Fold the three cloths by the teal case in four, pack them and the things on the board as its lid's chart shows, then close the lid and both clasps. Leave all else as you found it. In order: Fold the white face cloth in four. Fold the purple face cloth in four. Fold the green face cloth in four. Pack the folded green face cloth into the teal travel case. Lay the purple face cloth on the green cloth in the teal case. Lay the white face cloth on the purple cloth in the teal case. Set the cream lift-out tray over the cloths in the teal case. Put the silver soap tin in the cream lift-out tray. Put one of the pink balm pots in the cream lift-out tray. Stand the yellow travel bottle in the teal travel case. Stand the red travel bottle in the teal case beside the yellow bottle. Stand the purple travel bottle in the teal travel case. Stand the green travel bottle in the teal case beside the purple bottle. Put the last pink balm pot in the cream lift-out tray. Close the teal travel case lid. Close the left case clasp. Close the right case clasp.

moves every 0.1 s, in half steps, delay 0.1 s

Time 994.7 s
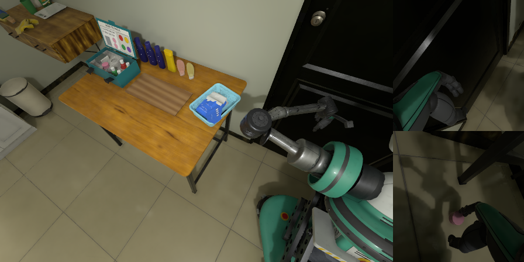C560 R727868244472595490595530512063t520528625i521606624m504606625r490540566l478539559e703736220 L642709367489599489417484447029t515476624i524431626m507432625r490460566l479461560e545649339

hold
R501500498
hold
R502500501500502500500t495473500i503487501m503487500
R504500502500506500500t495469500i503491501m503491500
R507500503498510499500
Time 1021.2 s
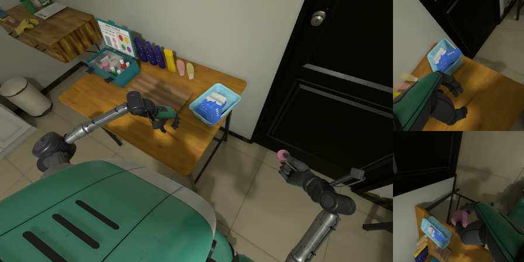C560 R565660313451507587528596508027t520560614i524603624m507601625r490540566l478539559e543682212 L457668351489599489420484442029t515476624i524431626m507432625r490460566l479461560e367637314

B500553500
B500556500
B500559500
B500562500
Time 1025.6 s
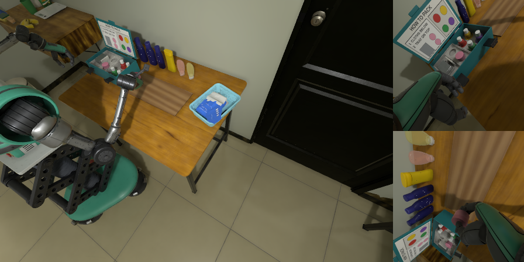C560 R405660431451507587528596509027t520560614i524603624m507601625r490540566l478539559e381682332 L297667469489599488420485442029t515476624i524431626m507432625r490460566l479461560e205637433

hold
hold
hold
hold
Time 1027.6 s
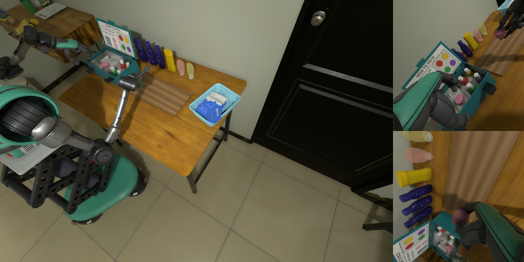C560 R404665435451507587528596508027t520560614i524603624m507601625r490540566l478539559e379682332 L335653458508599509417512446057t515489624i524417626m507417625r490460566l479461560e235650445

R498506506 L571490482501504487500
R498506506 L572492485501504487500
R498508506 L572494483501504487500
R498506506 L572494483501504487500
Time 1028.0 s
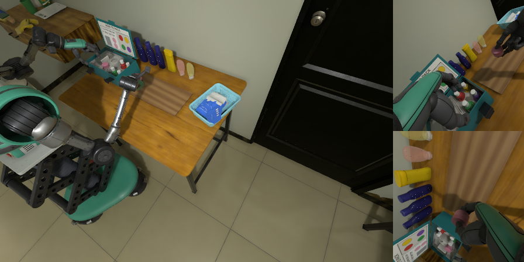C560 R403666436451507587528596508027t520560614i524603624m507601625r490540566l478539559e379683332 L351651454517598509416519449057t515489624i524417626m507417625r490460566l479461560e247653446

R498508504 L571494482499504487500
R498508504498502499500 L570496484499504487500e546502498
R498508506 L570498484500504489500
R498506506 L571500482501502494500
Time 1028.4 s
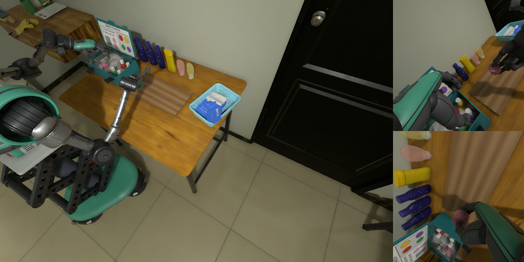C560 R403668437451507587528596507027t520560614i524603624m507601625r490540566l478539559e378683332 L368650450526596508417527451057t515489624i524417626m507417625r490460566l479461560e261654446

R498506506 L575506482
R498508506 L578510481501500498500
R498508506 L578516481
R498506506 L575518482
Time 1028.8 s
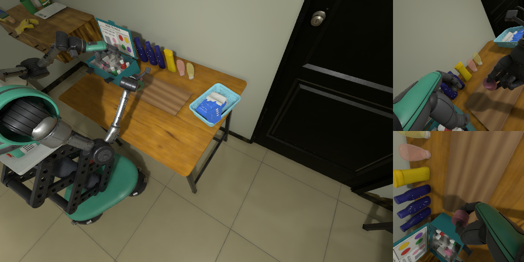C560 R403670438451507587528596508027t520560614i524603624m507601625r490540566l478539559e378683333 L382652447527596508417527452057t515489624i524417626m507417625r490460566l479461560e272653444

R498506506 L568524483
R498508506 L559528484
R498508506 L547538487
R498506506 L537548490
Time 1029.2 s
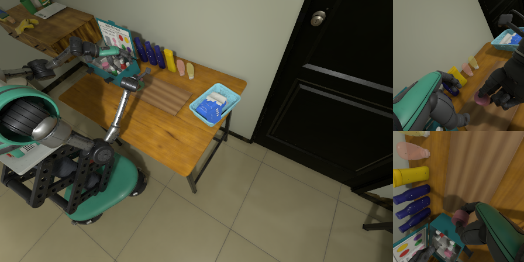C560 R402671440451507587528596507027t520560614i524603624m507601625r490540566l478539559e377683333 L396657443527596508417527452057t515489624i524417626m507417625r490460566l479461560e283653440

R498504504 L525550493
R498502504 L513542495
R499502502 L505524498
hold
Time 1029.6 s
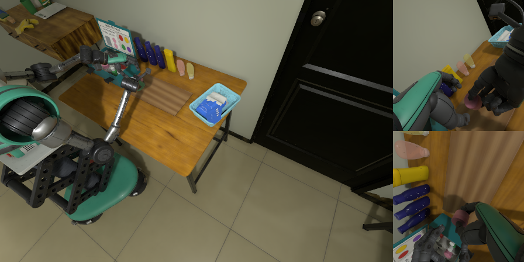C560 R402672441451507587528596508027t520560614i524603624m507601625r490540566l478539559e377683333 L400667442527596508417528451057t515489624i524417626m507417625r490460566l479461560e286655436

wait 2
L501502498
L503504497
L506506496e502498501
L506508496e502498501
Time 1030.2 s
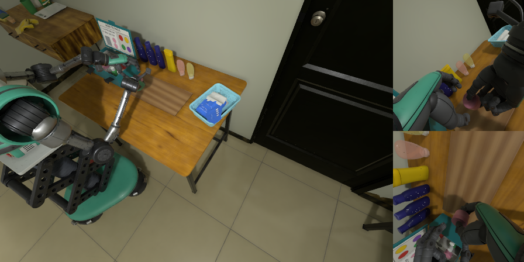C560 R402672441451507587528596507027t520560614i524603624m507601625r490540566l478539559e377683333 L401667442528596508417528451057t515489624i524417626m507417625r490460566l479461560e286656436

L505510498e501500498
L506510496501500498500e502502496
L506508496
L505510498
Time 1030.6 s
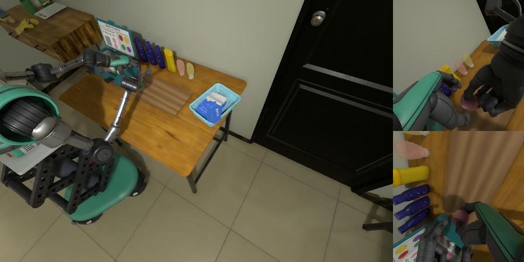C560 R402672441451507587528596508027t520560614i524603624m507601625r490540566l478539559e377683333 L402669441528596508417528451057t515489624i524417626m507417625r490460566l479461560e287656435

L505510498
L503510497
L503510497
L503510499
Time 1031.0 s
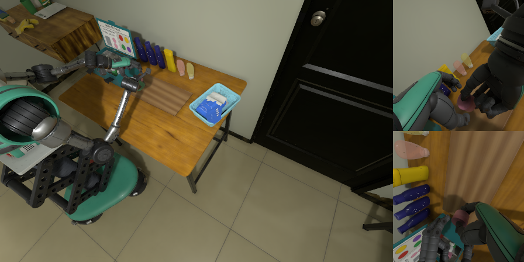C560 R402672441451507587528596507027t520560614i524603624m507601625r490540566l478539559e377683333 L403671441528596508417529452057t515489624i524417626m507417625r490460566l479461560e287656435

L504510500
L504510500
L504510500
L502510501
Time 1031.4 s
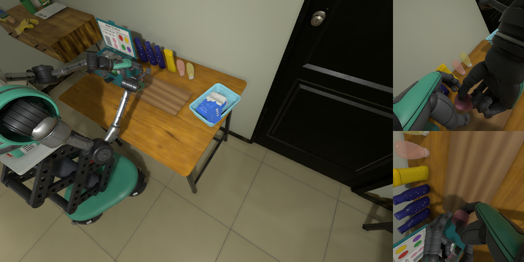C560 R402672441451507587528596507027t520560614i524603624m507601625r490540566l478539559e377683333 L404674440528596508417529452057t515489624i524417626m507417625r490460566l479461560e287657434

L502510501
L502510501
L502510501
L502506501
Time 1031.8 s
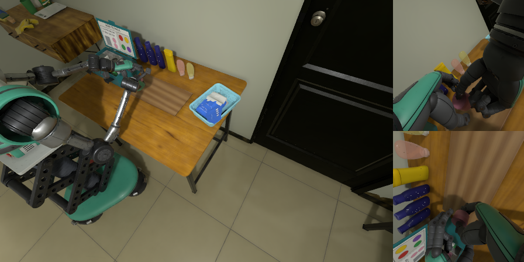C560 R402672441451507587528596507027t520560614i524603624m507601625r490540566l478539559e377683333 L405676441528596508417529452057t515489624i524417626m507417625r490460566l479461560e288658433

hold
hold
Lt500497500i500502500m500502500
Lt500491500i500507500m500508500
Lt500488500i500512500m500512500
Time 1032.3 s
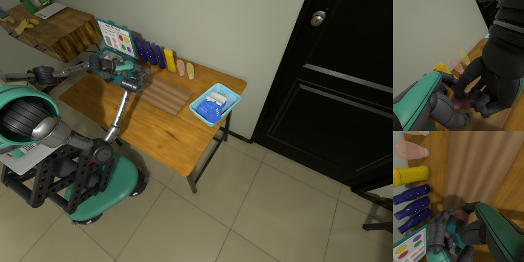C560 R402672441451507587528596507027t520560614i524603624m507601625r490540566l478539559e377683333 L405677441528596508417529452057t515489624i524417626m507417625r490460566l479461560e288658433

Lt500498500i500502500m500502500
Lt501488498i499506499m499506498r500500499l500499498
Lt502476494i499511497m499511496r500500497l500500497
Lt504464488i498518495m499518494l501500497
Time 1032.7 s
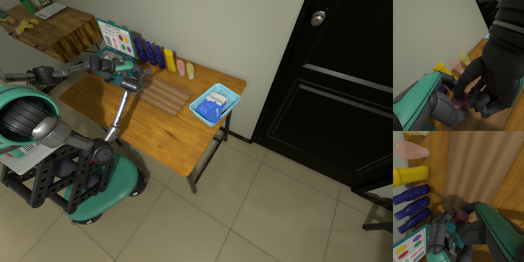C560 R402672441451507587528596507027t520560614i524603624m507601625r490540566l478539559e377683333 L405677441528596508417529452040t515480624i524425626m506425625r490460566l479461559e288658433

Li499516496m500515495r500500497l501500497
Lt503468489i498516496m500515495r500500497
Lt503470490i498515497m500514496l500500498
Lt503473492i498513498m500512497r500500497l500500498
Lt502476493i499512498m500511497l500499498
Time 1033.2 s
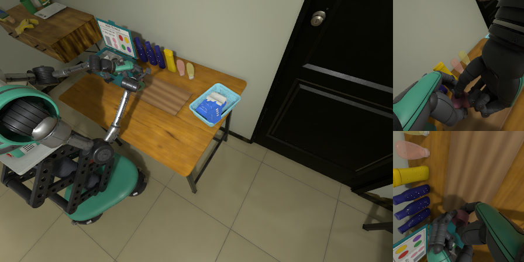C560 R402672441451507587528596508027t520560614i524603624m507601625r490540566l478539559e377683333 L405677441528596508417529452034t515477624i524427625m506428625r490460561l479461555e288658433

Lt502480495i499510498m500509497r500499497l500499498
Lt502483496i499508498m500507498l500499498
Lt501486497i499507499m500506498r500499498
Lt501487498i499506499m500505499r500499498l500499499
Lt501487497l500499499
Rt498491505i501506498m500505499 Lt502485497r499499499
Rt497486507i500506498m500507499 Lm500506498r499498499
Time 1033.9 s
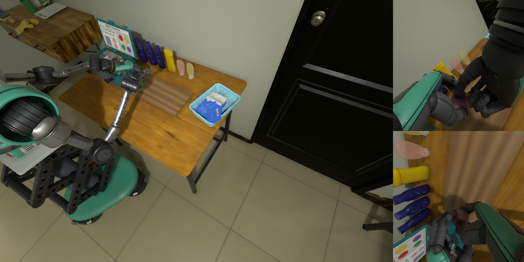C560 R402672441451507587528596508027t520560614i524603624m507601625r490540566l478539559e377683333 L405677441528596508417529452036t515478624i524427625m506428625r490458556l478459551e288658433

Rt497486507i500506498m500507499 L500500500t502484497i499507499
Rt498490505i499502500 Lm500507498
Rt500499501i498497501m498502500
Rt500503499i498498501m498501501
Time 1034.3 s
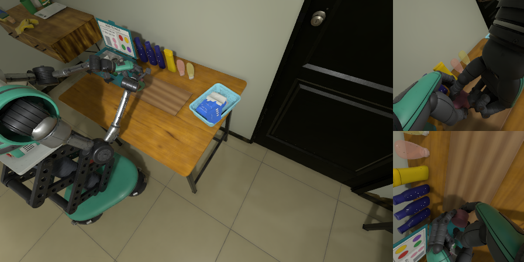C560 R402672441451507587528596507048t516546622i523609622m506608624r490540566l478539559e377683333 L405677441528596508417529452035t515478624i524427625m506428625r490457556l478458551e288658433

Ri498497501 Lt500485496m500506498
Rt501503499i498497501m499501501
Ri498497501 Lt501486497
hold
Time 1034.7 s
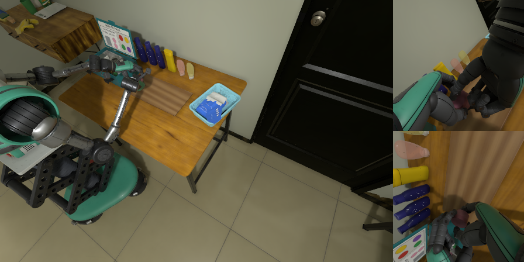C560 R402672441451507587528596507044t517549620i521606623m505610625r490540566l478539559e377683333 L405677441528596508417529452035t514478624i524427625m506427625r490457556l478458551e288658433

Ri499497501 Lt502484496i499508498m500508498
Ri500497501
Ri501497502 Lt502483496
Ri502497502 Lt502482496
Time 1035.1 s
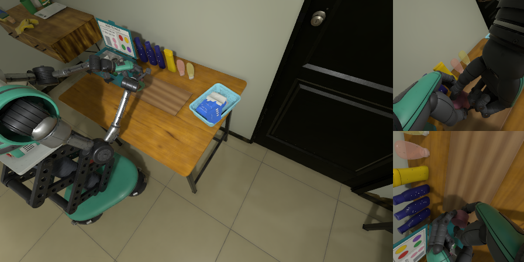C560 R402672441451507587528596507043t518550620i521605624m504610625r490540566l478539559e377683333 L405677441528596508417529452035t514478624i524428625m506428625r490457556l478458551e288658433

R502500496i502497501 Lt502481496i499508499m500508498
R504502491i502500500 Lt502481495
R509500484i501503499
R513498479i499503499
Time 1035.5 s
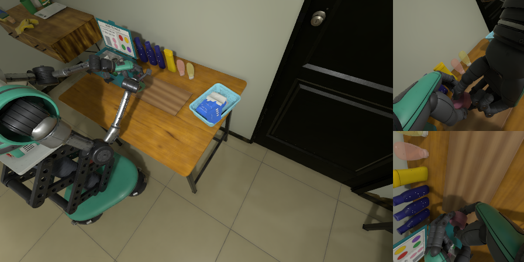C560 R403673439451507587528596508043t518550620i523605625m504610625r490540566l478539559e377683332 L405677441529595508417529452035t515477624i524427625m506428625r490457556l478458551e288658433

R515498474i497503499 Lt502483496
R514498473i498503499
R514496471i499501500 Lt501484496
R514498471 Lt501485496
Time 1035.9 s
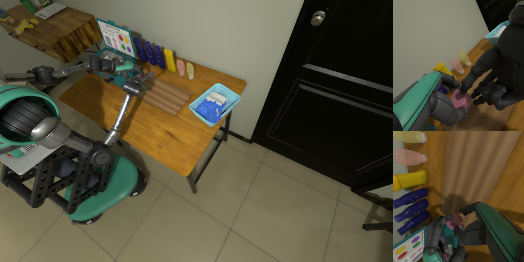C560 R406672434451507587528596508045t518550620i521609623m504610625r490540566l478539559e377683329 L405677441528596508417529452035t515477624i524427625m506428625r490457556l478458551e288658433

R515498474 Lm500508497
R515496474 Lt501485497
R514496473 Lt501484496
R514498473 Lt501482496
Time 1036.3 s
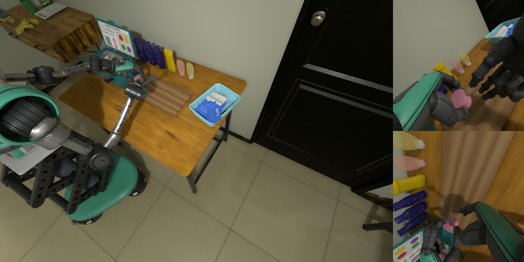C560 R409672428451507587528596507043t518550620i521607624m504610625r490540566l478539559e377683326 L405677441528596508417529452035t515478624i524427625m506428625r490457556l478458551e288658433

R511498479
R509498484
hold
hold
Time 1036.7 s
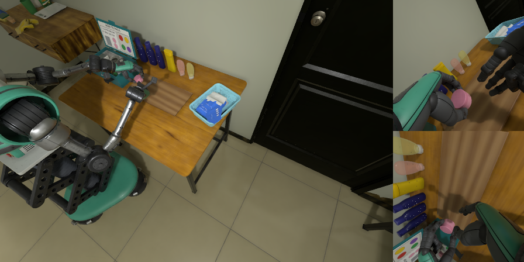C560 R411672424451507587528596507043t518550620i521607624m504610625r490540566l478539559e377683324 L405677441528596508417529452035t515478624i524427625m506428625r490457556l478458551e288658433

R500498500
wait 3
L491492507499500502500
L480484517499500506500
L468474530501502509500
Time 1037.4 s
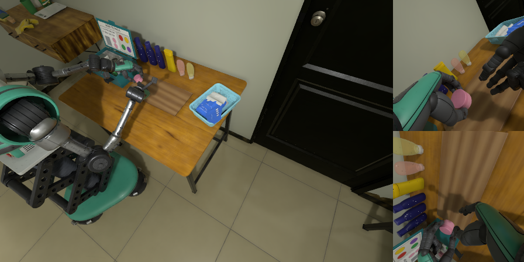C560 R411672424451507587528596507043t518550620i521607624m504610625r490540566l478539559e377683323 L404676442527596508417528451035t515478624i524427625m506428625r490457556l478458551e287658433

L461468536500502511500
L459470541501502513500
L457474540501502513500
L456482542502502512500
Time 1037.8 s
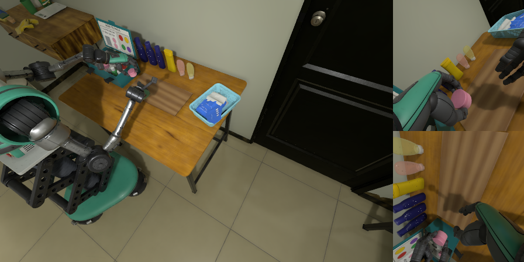C560 R411672424451507587528596508043t518550620i521607624m504610625r490540566l478539559e377683323 L396671449519598508414521453035t515478624i524427625m506428625r490457556l478458551e284654438

L454490541501502509500
L453494543501504509500t501483496m501507498e464486524
L453494545501504507500
L451494544502504505500
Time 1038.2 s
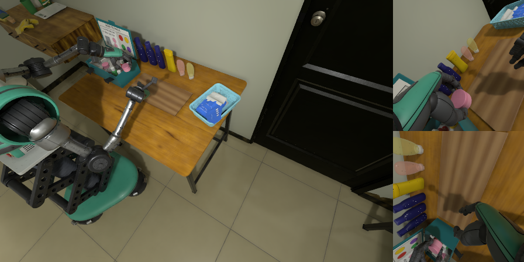C560 R411672424451507587528596508043t518550620i521607624m504610625r490540566l478539559e377683323 L386669459513599509412516455035t515478624i524427625m506428625r490457556l478458551e277652443

L452498542500504504500
L453498545499502506500
L453498545501502507500
L452498547502504505500
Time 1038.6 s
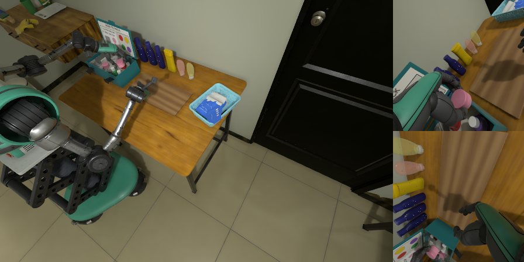C560 R411672424451507587528596507043t518550620i521607624m504610625r490540566l478539559e377683323 L375668469509599509410512457035t515478624i524427625m507428625r490457556l478458551e268650447

L454498548502504505500
L454498548502502505500
L455500550500502504500
L456502553500502504500
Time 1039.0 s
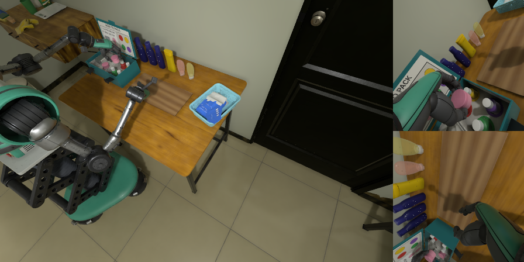C560 R411672424451507587528596507043t518550620i521607624m504610625r490540566l478539559e377683323 L366668478506599511409510459035t515478624i524427625m507428625r490457556l478458551e262649448

L454504557
L456506557501500503500
L459510556501500503500
L464512550500502504500
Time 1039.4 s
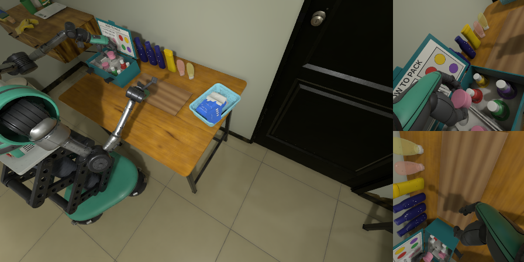C560 R411672424451507587528596507043t518550620i521607624m504610625r490540566l478539559e377683323 L357670490504599511409508460035t515478624i524427625m507428625r490457556l478458551e256648449

L470514544t502483496i498508498
L477528534501500503500e487498501
L482542527
L489544517
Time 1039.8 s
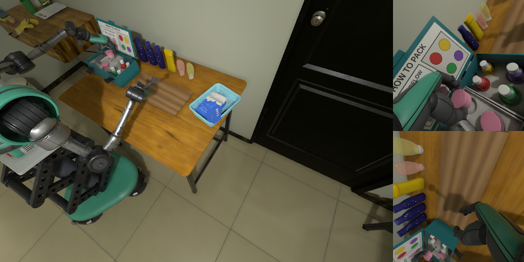C560 R411672424451507587528596507043t518550620i521607624m504610625r490540566l478539559e377683323 L351674498502599511408506461035t515478624i523427625m507428625r490457556l478458551e253647450

L493538510t502481495i499509498m499508498
L498522506t502480495i499510498
Lm500509498
hold
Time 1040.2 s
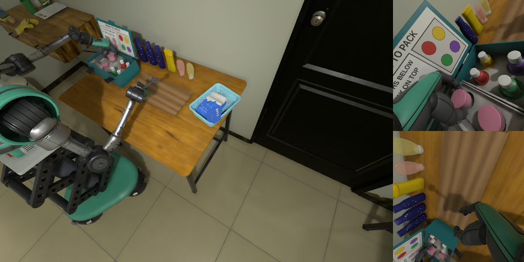C560 R411672424451507587528596507043t518550620i521607624m504610625r490540566l478539559e377683323 L350681501502599511408506461035t515477624i523427625m506428625r490457556l478458551e252649449

hold
L500500500
L502502501t501481495i499509498m500508497
L504506502
L504508500501502498500
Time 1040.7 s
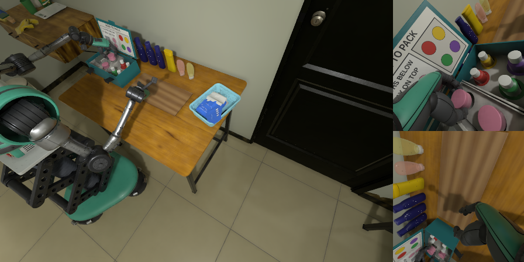C560 R411672424451507587528596507043t518550620i521607624m504610625r490540566l478539559e377683323 L350681501502599511408506460035t515477624i524427625m507428625r490457556l478458551e253649449

L504508500
L502510501
L502510501
L500512500
